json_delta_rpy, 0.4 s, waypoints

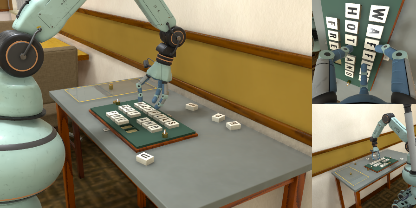R 414 -63 69, -25 18 -95, 77 -56 -31, 61, tips 0 -38 147, 33 19 147, -33 19 147. Base. Camera -435 -941 498, 66 67 -34, 71 -71 0

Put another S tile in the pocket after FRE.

{"arm": {"position": {"x": 68.1, "y": -8.0, "z": -0.9}, "rotation": {"roll": 0.0, "pitch": -0.6, "yaw": -46.7}, "grip": 0.42, "thumb": {"thumb_x": 0.0, "thumb_y": -0.1, "thumb_z": 0.0}, "index": {"index_x": 0.2, "index_y": -0.3, "index_z": 0.0}, "middle": {"middle_x": -0.6, "middle_y": -0.3, "middle_z": 0.0}}, "base": {"forward": 0.2, "left": 0.2, "turn_left": 0.0}}
